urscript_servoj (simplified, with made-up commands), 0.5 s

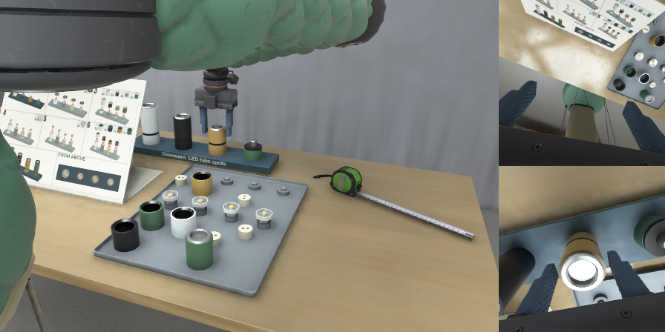R joints 85 25 -105 70 91 -72 55, 946 -129 92, 0 0 -100, -17 -99 0, 64. L joints 108 50 -88 122 -73 97 -107, 617 174 482, 0 0 -100, 0 -100 0, 110. Torso joints 813. Camera -150 -400 511, 89 14 -43, 16 -99 1
right: servoj([1.4832, 0.4428, -1.8297, 1.2239, 1.5892, -1.2552, 0.9581])
right: rq_move(107)
left: servoj([1.8818, 0.8801, -1.5436, 2.1370, -1.2679, 1.6860, -1.8636])
left: rq_move(0)
set_torso([0.813])

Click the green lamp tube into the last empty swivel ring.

right: servoj([1.4993, 0.4507, -1.8175, 1.2372, 1.5937, -1.2782, 0.9607])
